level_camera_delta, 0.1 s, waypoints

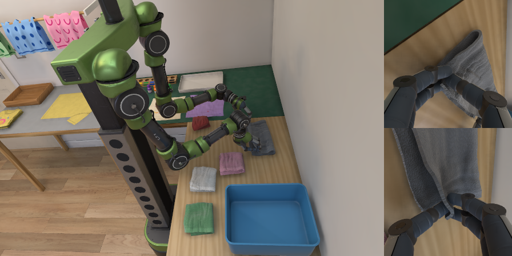R 169 1024 919, 61 79 0, 79 -61 -6, 0, tips 0 -6 143, 12 7 145, -12 6 145. L 164 1023 1152, 43 82 -38, 62 -58 -53, 0, tips 0 5 142, 12 -3 144, -12 -8 146. Base. Camera 1062, -11 66 74, 99 17 0

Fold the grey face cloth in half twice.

R493504500500500501500t500509496i500492497m500493497 L494505500499500500500t500492496i500505498m500510496 B499500500
